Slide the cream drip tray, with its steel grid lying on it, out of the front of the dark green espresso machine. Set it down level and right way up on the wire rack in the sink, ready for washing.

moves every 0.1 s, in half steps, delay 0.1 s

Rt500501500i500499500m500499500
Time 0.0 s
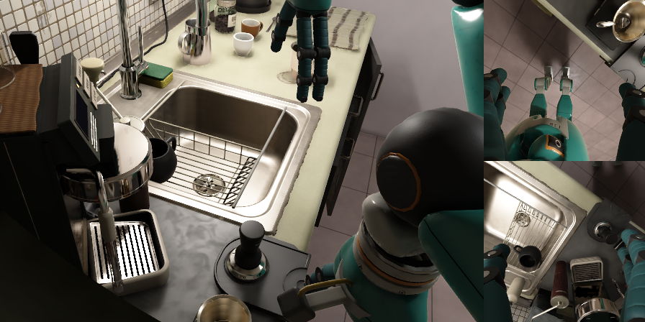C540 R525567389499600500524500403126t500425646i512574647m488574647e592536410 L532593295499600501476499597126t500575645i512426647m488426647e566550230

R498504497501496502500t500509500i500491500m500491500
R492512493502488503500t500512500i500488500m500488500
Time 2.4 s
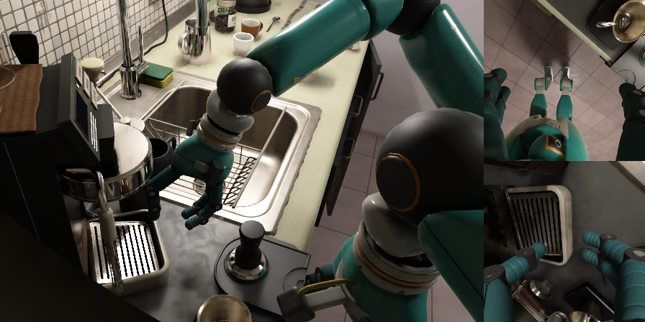C540 R483619359461591486585542531042t500470645i512529646m488529646e567548406 L532593295499600501476499597126t500575645i512426647m488426647e566550230

hold
hold
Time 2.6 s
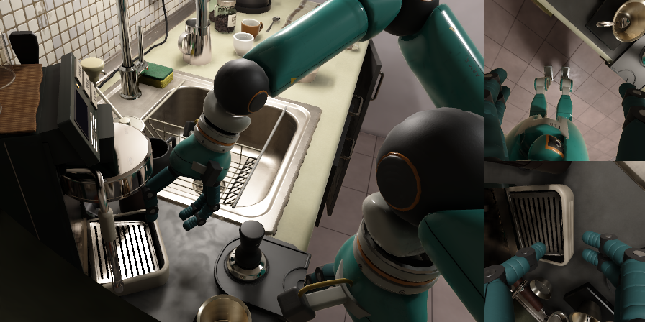C540 R483618359460591485585542532042t500470645i512529646m488529646e567548406 L532593295499600501476499597126t500575645i512426647m488426647e566550230

R496508498502502499500t500504500i500495500m500495500
R490518497502502496500
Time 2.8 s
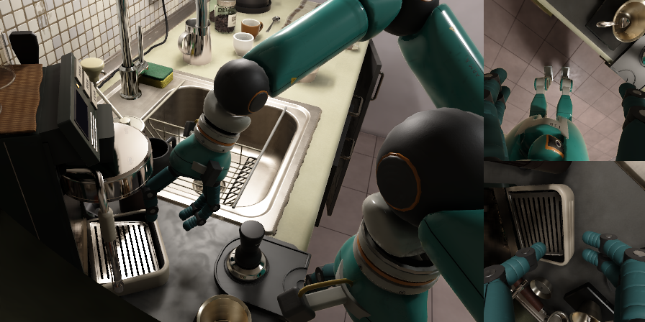C540 R482619358461591486585542531041t500470645i512528647m488528647e566547405 L532593295499600501476499597126t500575645i512426647m488426647e566550230

R486528495502500493500t500504500i500495500m500495500
R484532495503500490500t500504500i500495500m500495500
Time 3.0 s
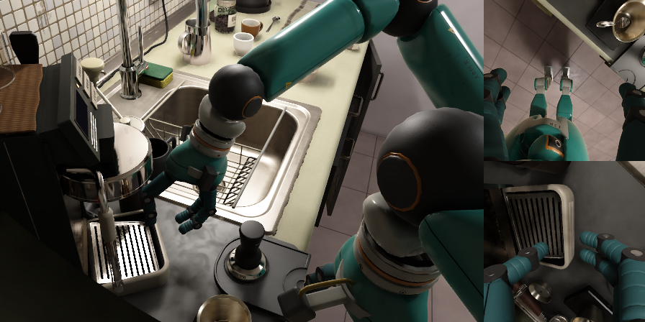C540 R481622358463592487586539532034t500473645i512525646m488525646e564547403 L532593295499600501476499597126t500575645i512426647m488426647e566550230

R486534495504502489500t500504500i500495500m500495500e470514477
R490532497504502489500t500504500i500495500m500495500e472520486
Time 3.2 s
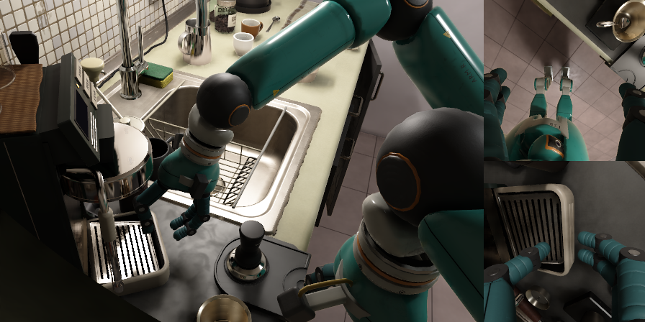C540 R479626357467594488588535532029t500476645i512522646m488522646e561549400 L532593295499600501476499597126t500575645i512426647m488426647e566550230

R494526499503500490500t500504500i500495500m500495500e480518490
R499520498502498493500t500504500i500495500m500495500e486512491
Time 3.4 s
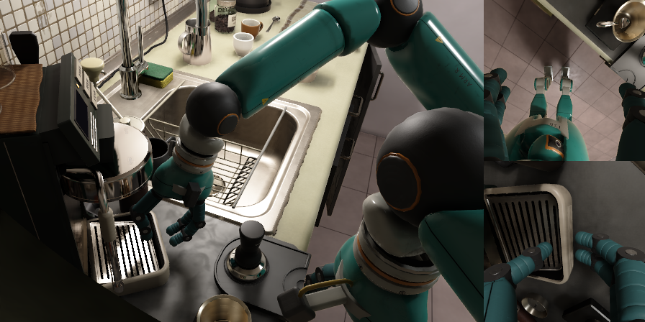C540 R479629357471595490589531532024t500478645i512519646m488519646e558551398 L532593295499600501476499597126t500575645i512426647m488426647e566550230

R500512500502500496500t500504500i500495500m500495500e492508496
Rt500504500i500495500m500495500
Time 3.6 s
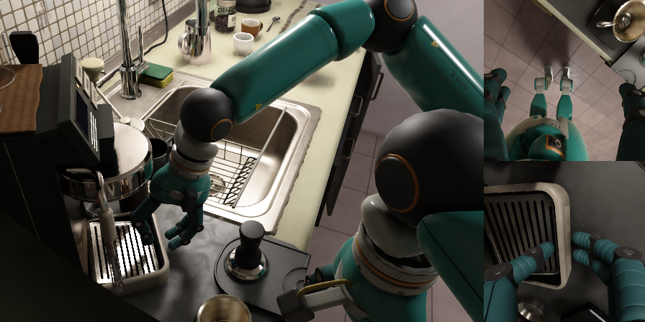C540 R479630357472596490590529532019t500480645i512516647m488516647e557552398 L532593295499600501476499597126t500575645i512426647m488426647e566550230

R500500500t500504500i500495500m500495500
Rt500504500i500495500m500495500
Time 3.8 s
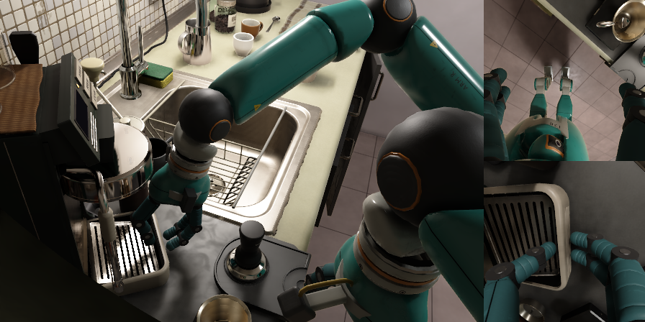C540 R479631357472596491590529532014t500483645i512513647m488513647e557552398 L532593295499600501476499597126t500575645i512426647m488426647e566550230

Rt500504500i500495500m500495500
Rt500504500i500495500m500495500
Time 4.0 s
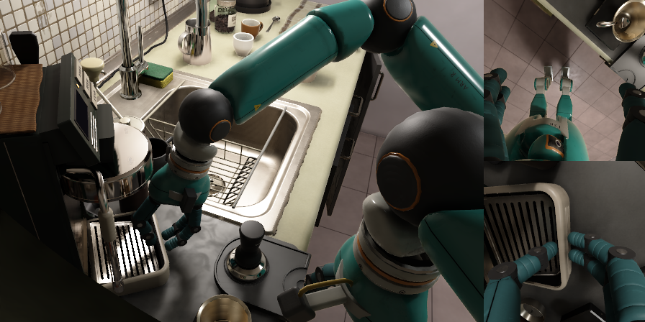C540 R479630357472596490590529532008t500485645i512510647m488510647e557552398 L532593295499600501476499597126t500575645i512426647m488426647e566550230

Rt500499500i500499500m500499500
Rt500510495i500492496m500492496
Rt500522488i500483491m500483491
Rt500530483i500477488m500477488
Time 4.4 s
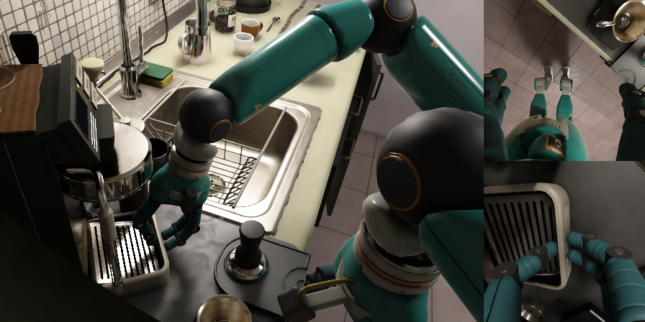C540 R479631357472596490590529532006t500486645i512509646m488509646e557552398 L532593295499600501476499597126t500575645i512426647m488426647e566550230

Rt500528484i500479489m500479489
Ri500479489m500479489
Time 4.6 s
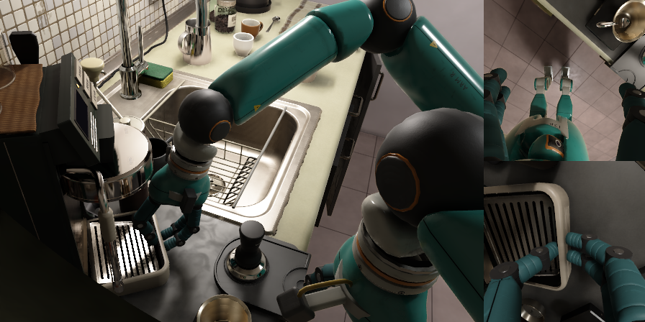C540 R479631357472596491590529532004t500487644i512508646m488508646e557552398 L532593295499600501476499597126t500575645i512426647m488426647e566550230

Ri500478489m500478489
hold
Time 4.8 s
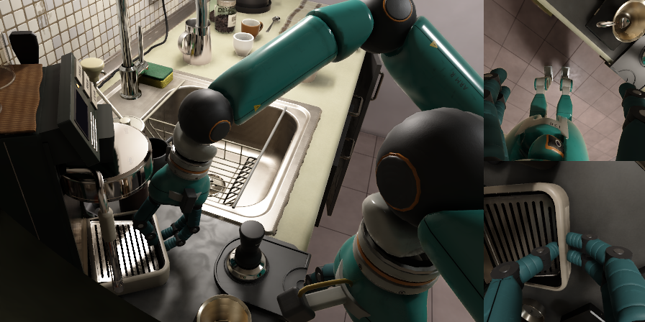C540 R479631357473596491590529532004t500488644i512508646m488508646e557552398 L532593295499600501476499597126t500575645i512426647m488426647e566550230

hold
R500498500
R500496500
hold
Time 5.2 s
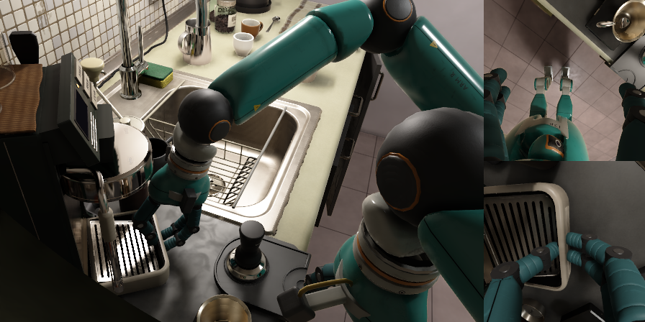C540 R479630357473596491590529532004t500488644i512508646m488508646e557552398 L532593295499600501476499597126t500575645i512426647m488426647e566550230

hold
hold
R512500506
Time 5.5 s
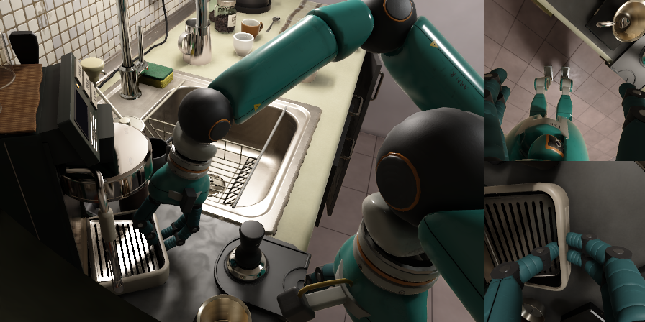C540 R479630357473596491590529532004t500488644i512508646m488508646e557552398 L532593295499600501476499597126t500575645i512426647m488426647e566550230

R526500511
R541498514
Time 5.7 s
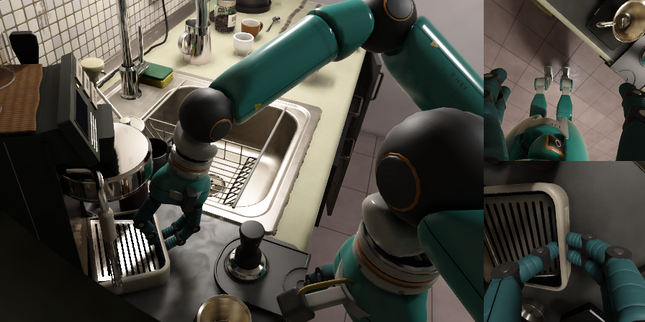C540 R480630358472596490590529532004t500488644i512508646m488508646e559551400 L532593295499600501476499597126t500575645i512426647m488426647e566550230

R552496519
R558494521
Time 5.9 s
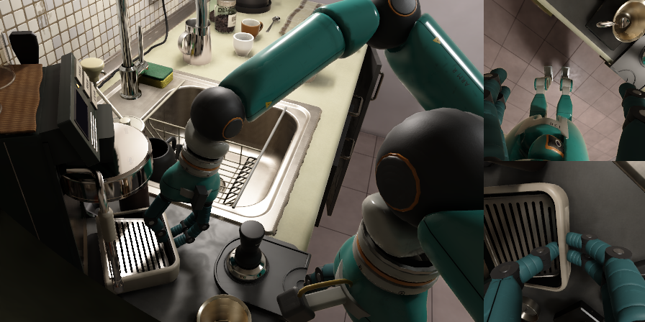C540 R485630360472596491590529532004t500488644i512508646m488508646e563551405 L532593295499600501476499597126t500575645i512426647m488426647e566550230

R556484521
R541458514
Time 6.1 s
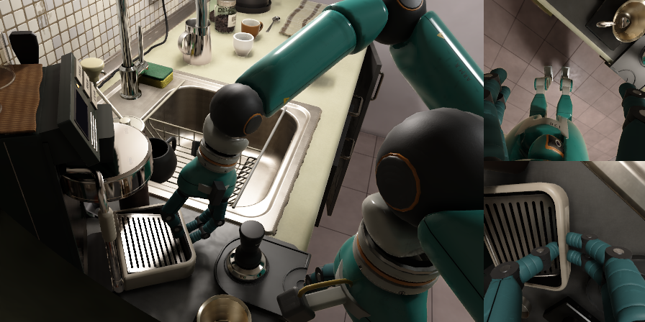C540 R492629362472596490590529532004t500488644i512508646m488508646e567553411 L532593295499600501476499597126t500575645i512426647m488426647e566550230

R526434508
R516422505
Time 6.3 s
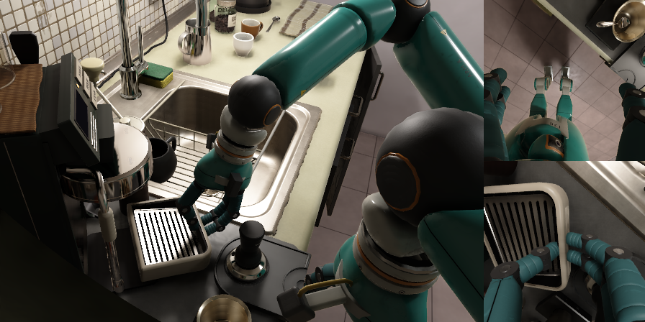C540 R496624364472596490590530532004t500488644i512508646m488508646e571554415 L532593295499600501476499597126t500575645i512426647m488426647e566550230

R514418505
R520420507
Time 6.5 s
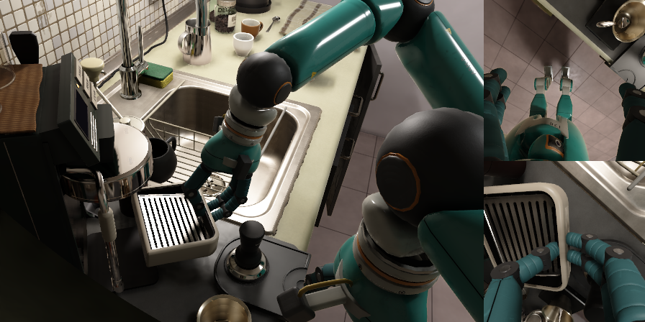C540 R498615364472596490590529532004t500488644i512508646m488508646e573554416 L532593295499600501476499597126t500575645i512426647m488426647e566550230

R535426514500504500500
R556442528500512500500
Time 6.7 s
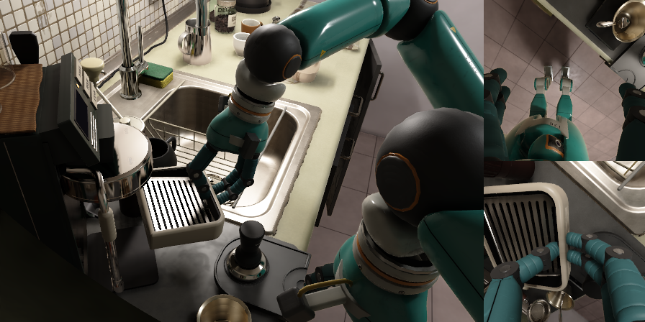C540 R500606365472596490590529531004t500488644i512508646m488508646e575555419 L532593295499600501476499597126t500575645i512426647m488426647e566550230

R564464542501518502500
R545498556501526502500
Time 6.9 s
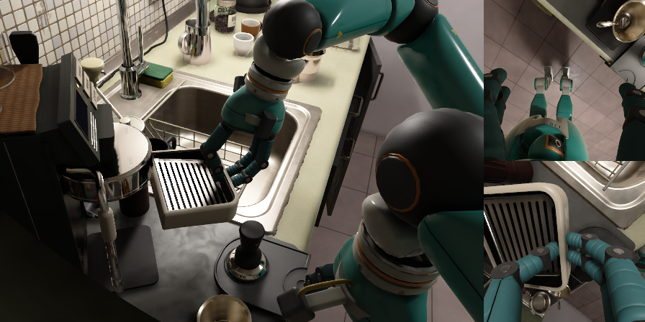C540 R507601369472596492592529526004t500488644i512508646m488508646e577564426 L532593295499600501476499597126t500575645i512426647m488426647e566550230

R518524564500532500500e502590536
R500538567500536500500
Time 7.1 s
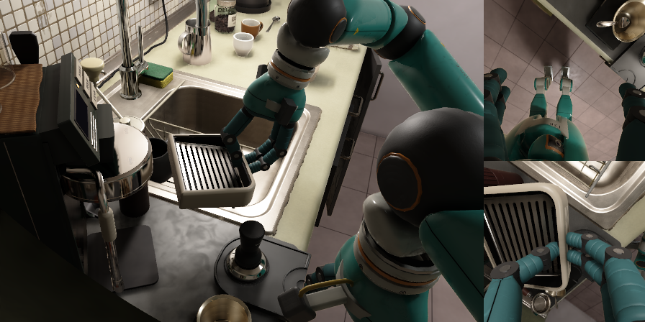C540 R511601375470595495594530517004t500488644i512508646m488508646e577575430 L532593295499600501476499597126t500575645i512426647m488426647e566550230

R494542569500538500500
R493542568500536500500
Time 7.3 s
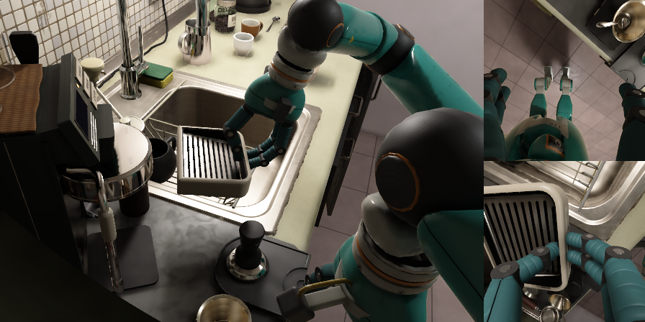C540 R511606383470595499595530503004t500488644i512508646m488508646e578583432 L532593295499600501476499597126t500575645i512426647m488426647e566550230

R492542569502536499500
R490546570502534499500e522536513
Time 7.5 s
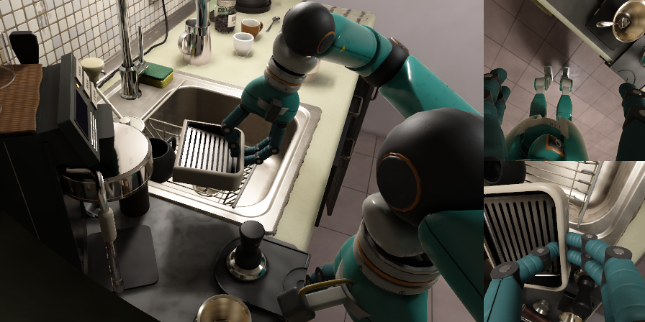C540 R510611391471596502595529490004t500488644i512508646m488508646e579589433 L532593295499600501476499597126t500575645i512426647m488426647e566550230

R491548572501530502500e531532514
R493548568501524502500e527534512
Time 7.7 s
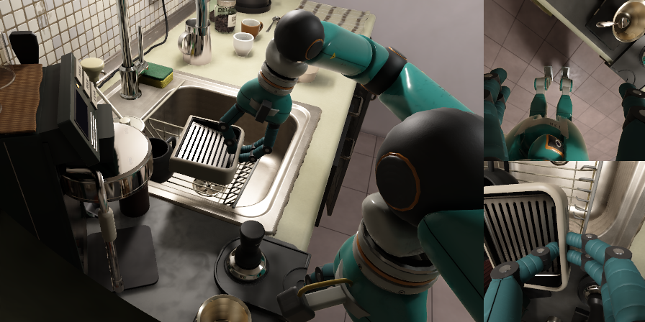C540 R509616399472596506593529478004t500488644i512508646m488508646e582592435 L532593295499600501476499597126t500575645i512426647m488426647e566550230

R494544559501516502500
R494534542501510502500
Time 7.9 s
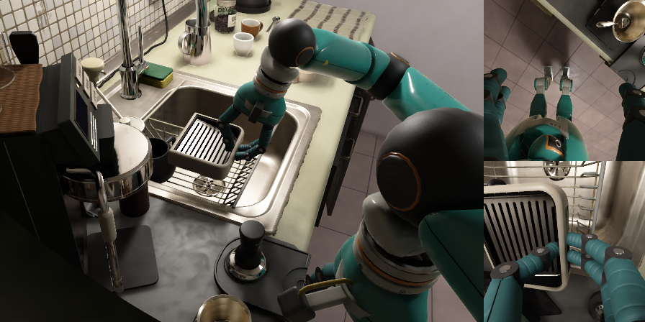C540 R508622406472596509591529471004t500488644i512508646m488508646e585596436 L532593295499600501476499597126t500575645i512426647m488426647e566550230

R496520525
R498510511500502500500
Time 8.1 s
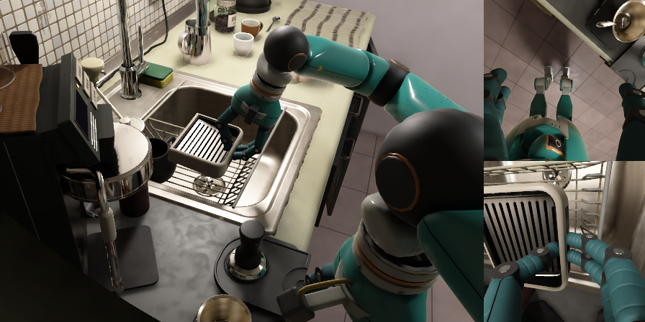C540 R508625410472596510590530468004t500488644i512508646m488508646e586598436 L532593295499600501476499597126t500575645i512426647m488426647e566550230

R500502503
R500498500501500502500
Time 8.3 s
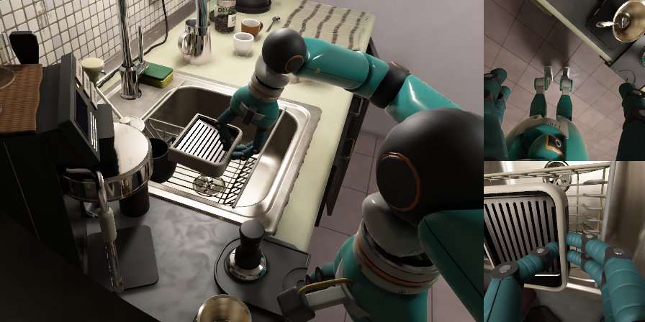C540 R508626412472596509590529467004t500488644i512508646m488508646e586599436 L532593295499600501476499597126t500575645i512426647m488426647e566550230

hold
R502500499
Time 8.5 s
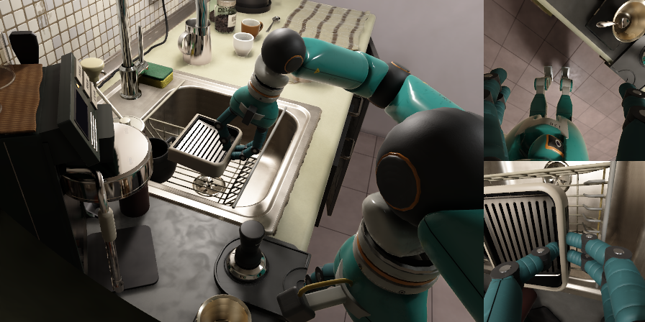C540 R507626412472595510590530467004t500488644i512508646m488508646e586599436 L532593295499600501476499597126t500575645i512426647m488426647e566550230

R500504500499500496500
R500508500497500490500
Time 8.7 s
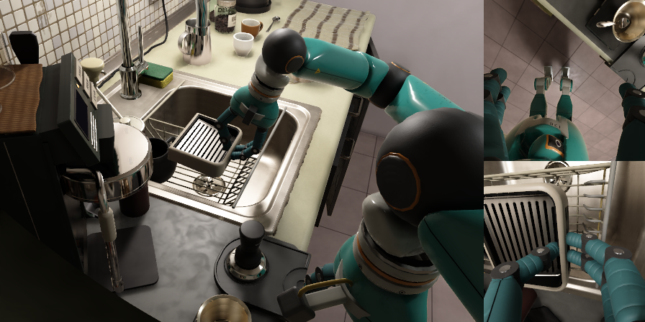C540 R508626411472596510590529467004t500488644i512508646m488508646e586598436 L532593295499600501476499597126t500575645i512426647m488426647e566550230

R497516500494498482500
R497524500492498476500
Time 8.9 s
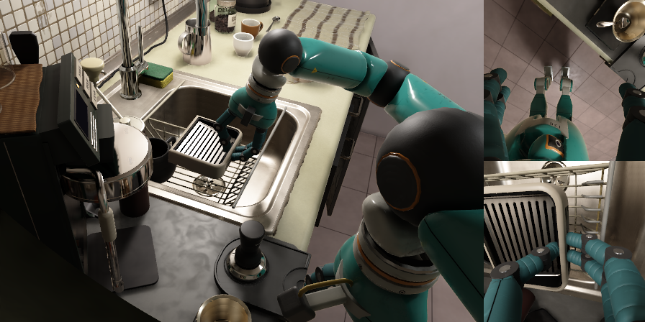C540 R508628411478597508591524467004t500488644i512508646m488508646e584596436 L532593295499600501476499597126t500575645i512426647m488426647e566550230

R497528500491498472500
R497528500490498470500
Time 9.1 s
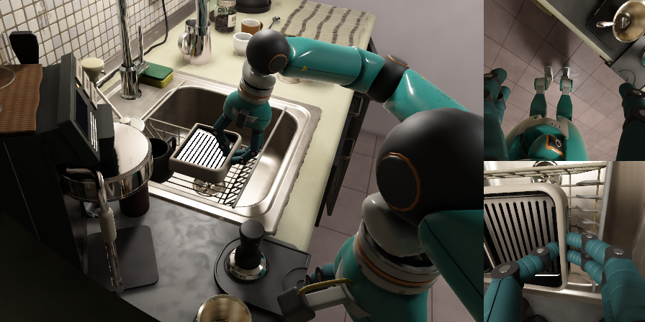C540 R508631411488599505594513467004t500488644i512508646m488508646e581591435 L532593295499600501476499597126t500575645i512426647m488426647e566550230

R496528501491498474500
R496526501492498479500
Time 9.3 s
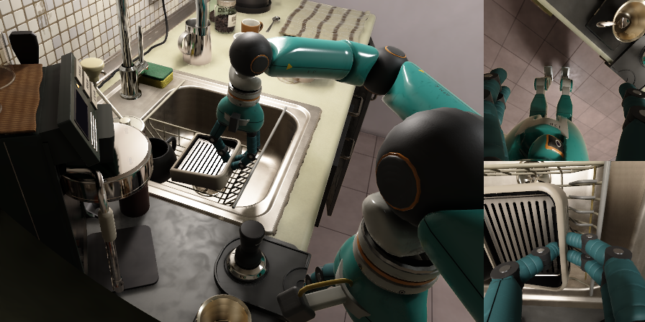C540 R507634411500600501595501468004t500488644i512508646m488508646e578585432 L532593295499600501476499597126t500575645i512426647m488426647e566550230

R497522502494500485500
R495518504497500490500
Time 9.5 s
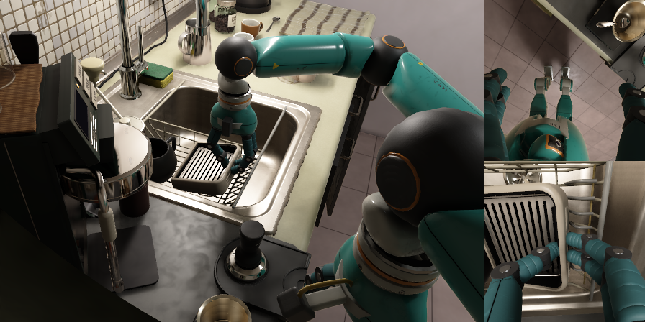C540 R507637412507600498595493468004t500488644i512508646m488508646e575580430 L532593295499600501476499597126t500575645i512426647m488426647e566550230

R495520504496500488500
R494518502494500485500
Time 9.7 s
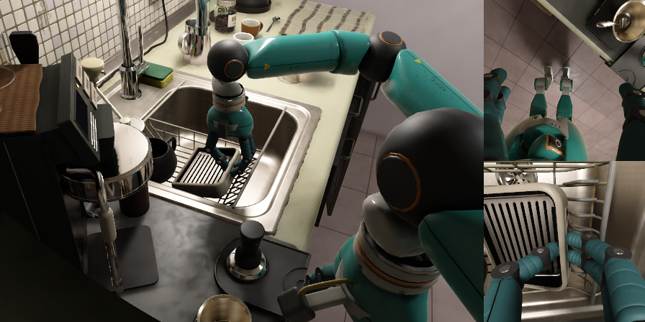C540 R507639412511599497594488468003t500488644i512508646m488508646e572585430 L532593295499600501476499597126t500575645i512426647m488426647e566550230

R496516501494500482500t500525486i500477488m500477488
R494516499496500481500e464536482
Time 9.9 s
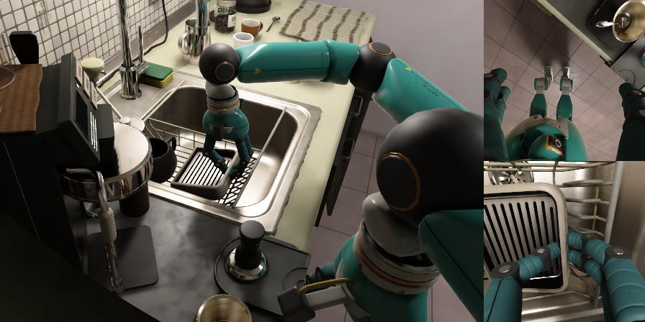C540 R507641412518598494593481469003t500489643i512509646m488509646e568591428 L532593295499600501476499597126t500575645i512426647m488426647e566550230

R496514501495500484500e470522483
R497512500496500488500t500522488i500475486m500476486e474518485
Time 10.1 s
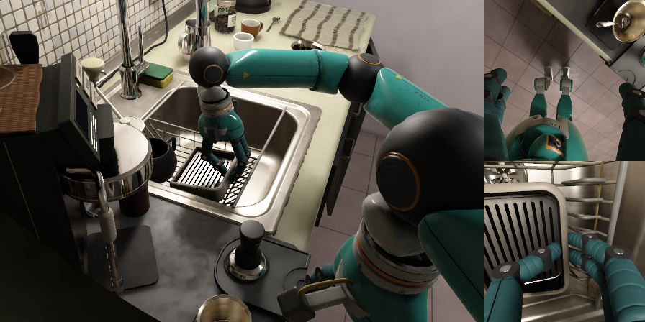C540 R506643412525596492591474469002t500490643i512510647m488510647e565593426 L532593295499600501476499597126t500575645i512426647m488426647e566550230

R498510501497500490500e478510487
R500510500497500492500e483506490
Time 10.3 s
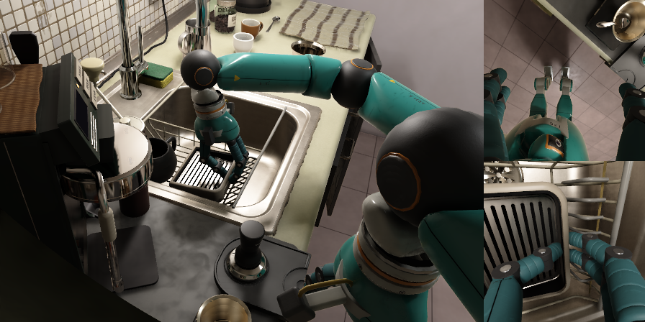C540 R506643412529595490590469469002t500491642i512510647m488510647e563594425 L532593295499600501475499597126t500575645i512426647m488426647e566549230

R499508498499500496500t500521489i500474485m500474485e491506494
Re496498498
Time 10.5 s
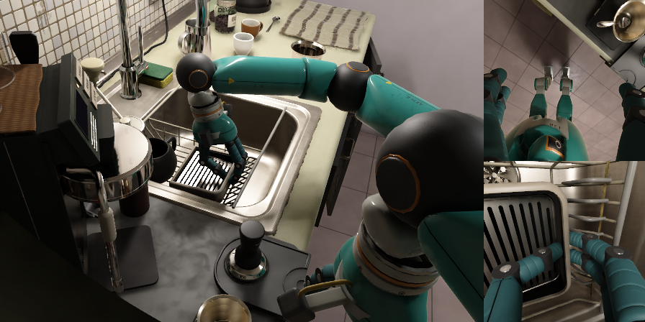C540 R506645412532594489589467470002t500491642i512510647m488510647e562595424 L532593295499600500475499597126t500575645i512426647m488426647e566549230

hold
Rt500520490
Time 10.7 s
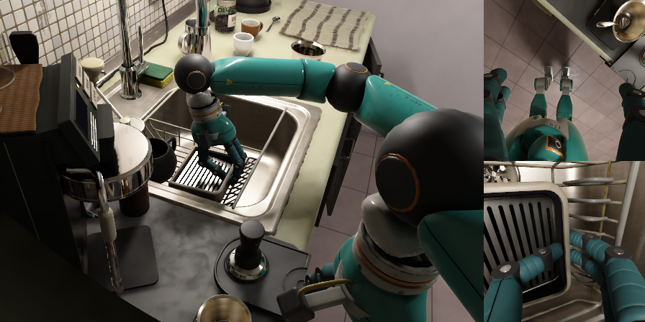C540 R506645412532594490589467470002t500491642i512510647m488510647e562595424 L532593295499600501476499597126t500575645i512426647m488426647e566550230

Rt500515493i500480489m500480489
Rt500505498i500493497m500493497
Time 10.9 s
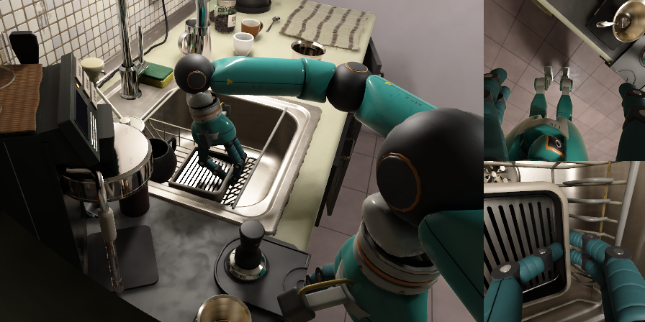C540 R506645412532594490589467470003t500491642i512511647m488511647e562595424 L532593295499600501476499597126t500575645i512426647m488426647e566550230

Rt500499500i500501500m500501500
Rt500498500i500502500m500502500
Rt500497500
Rt500498500i500501499m500501499
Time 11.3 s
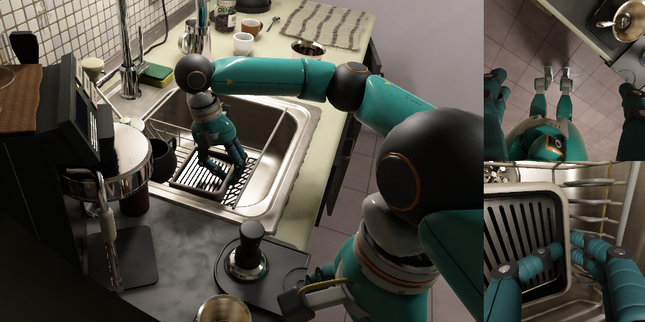C540 R506645412532594490589467470007t500489642i512513648m488513648e562595424 L532593295499600501476499597126t500575645i512426647m488426647e566550230

R500498500
R500486500
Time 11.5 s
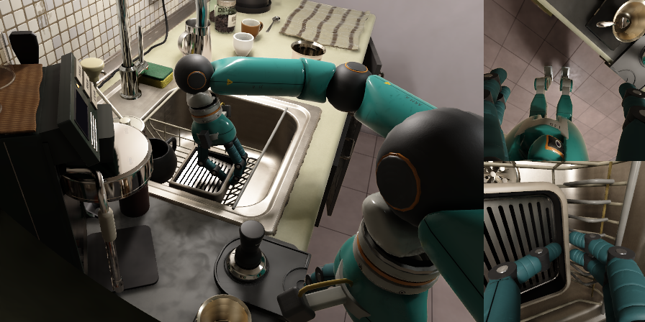C540 R506645412532594490589466470008t500488642i512513647m488513647e562595424 L532593295499600501476499597126t500575645i512426647m488426647e566550230

R500470500e503474500
R500446500501500504500e508450504
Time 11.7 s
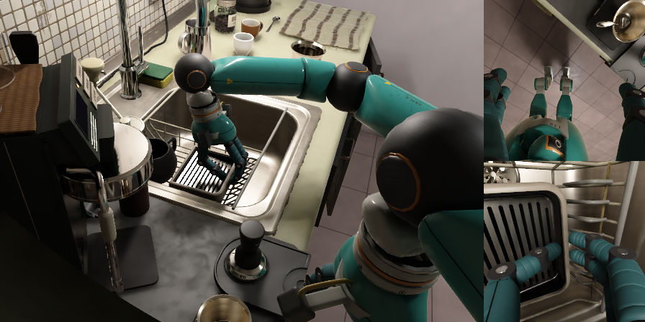C540 R506643412532594490589467470009t500488642i512513647m488513647e562592424 L532593295499600501476499597126t500575645i512426647m488426647e566550230

R503428500503500510500t500499502i500503500m500503500e520444507
R509426498507502522500t500498502
